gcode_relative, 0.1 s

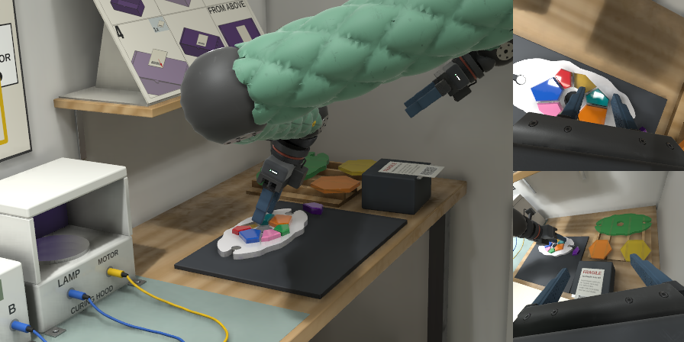R 497 -382 188, 77 24 -59, 21 -97 -11, 110. L 721 -106 39, 40 0 -92, 0 -100 0, 48. Camera 175 1313 578, 35 -89 -29, -93 -35 -4

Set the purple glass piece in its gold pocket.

T2 G91 G1 X-6.0 Y-7.7 Z7.2 A0.0 B0.0 C-2.0 S48.1
